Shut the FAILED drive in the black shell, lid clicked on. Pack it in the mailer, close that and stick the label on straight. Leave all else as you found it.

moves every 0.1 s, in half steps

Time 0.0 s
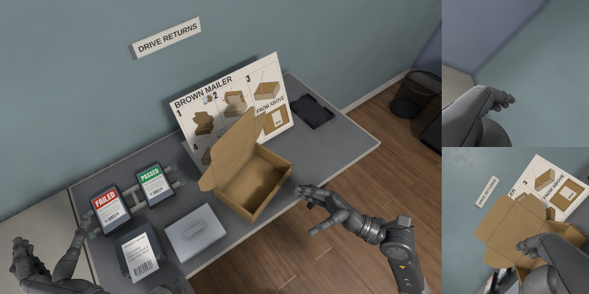C556 R541664313401497488488503599096t515488623i521606624m504606625r487607622l472604602e622724251 L412615287471505595596503529096t515512623i521394624m504394625r487393622l472396602e455690263

R501498497 L501498497
R500498496498496505500
R499498492492488514500
R498500484482478526500
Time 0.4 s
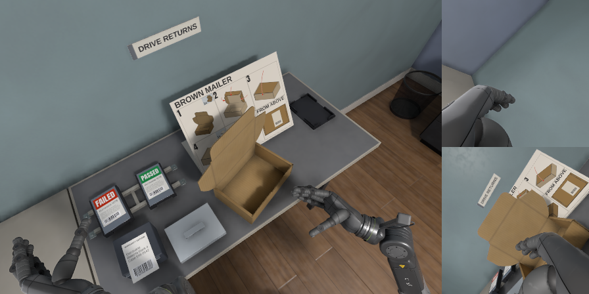C556 R540664312402490483482506598096t515488623i521606624m504606625r487607622l472604602e622724250 L412615287471505595596503529096t515512623i521394624m504394625r487393622l472396602e455690263

R496500478471468537500
R498496473464462541500
R499494470460458541500e473514478
R502492471454458537500e472512483
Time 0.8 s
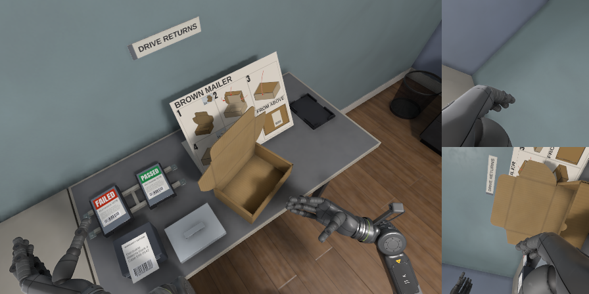C556 R540662306416458465454521586096t515488623i521606624m504606625r487607622l472604602e619726246 L412615287471505595596503529096t515512623i521394624m504394625r487393622l472396602e455690263

R505488473450456532500e476510488
R507486478447458529500
R506486483445460525500
R503484486444460521500
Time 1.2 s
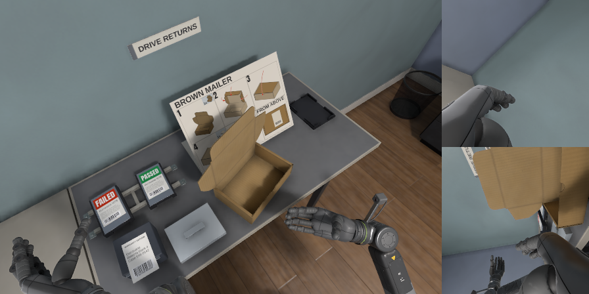C556 R542659302438430466427537557096t515488623i521606624m504606625r487607622l472604602e615728243 L412615287471505595596503529096t515512623i521394624m504394625r487393622l472396602e455690263

R502482489443460519500
R500482494442462517500
R499484498439462514500
R494484502438464511500
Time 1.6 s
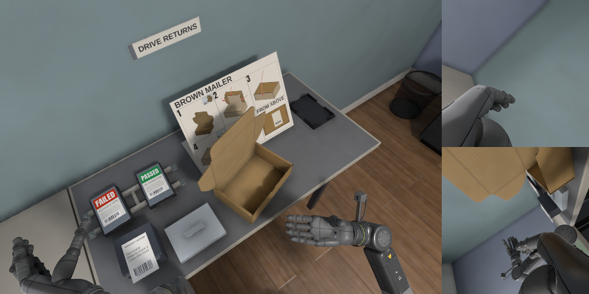C556 R542655302454412485412543518096t515488623i521606624m504606625r487607622l472604602e615728244 L412615287471505595596503529096t515512623i521394624m504394625r487393622l472396602e455690263

R491484505437466509500
R488484507437468509500
R486486508436468507500
R482488509434470506500
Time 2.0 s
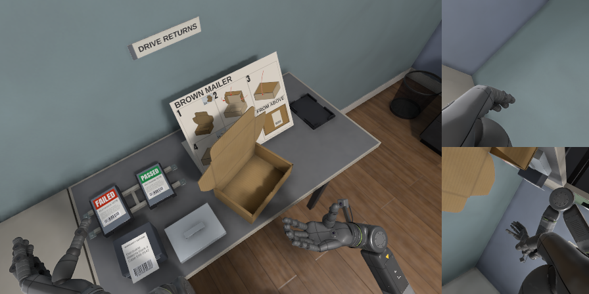C556 R539652305459410515410537479096t515488623i521606624m504606625r487607622l472604602e618727246 L412615287471505595596503529096t515512623i521394624m504394625r487393622l472396602e455690263

R477490513433472504500
R473494512433472504500
R471496513432474502500
R468498512432476500500
